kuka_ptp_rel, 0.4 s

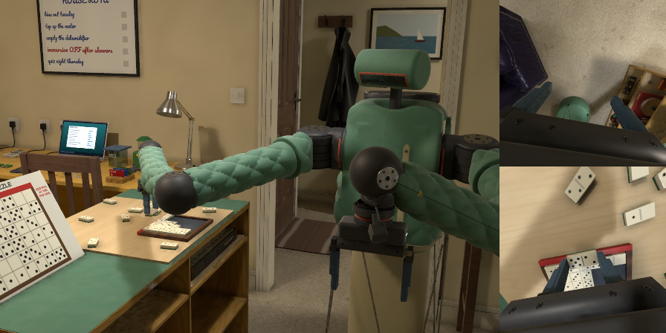R joints 83 25 94 119 97 92 -58, 165 -830 75, 1 -1 -100, -100 -6 -1, 53. L joints 78 21 -58 84 74 -116 56, 873 54 241, 0 0 -100, 0 -100 0, 110. Torso joints 560. Base. Camera 1747 164 652, -91 -35 -22, -36 93 1

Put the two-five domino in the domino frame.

R: PTP_REL {A1 -0.39, A2 -0.18, A3 2.15, A4 6.90, A5 1.14, A6 -0.45, A7 -5.28}
R: GRIP(45.0)
L: PTP_REL {A1 0.01, A2 -0.06, A3 -0.03, A4 -0.07, A5 -0.03, A6 0.01, A7 -0.02}
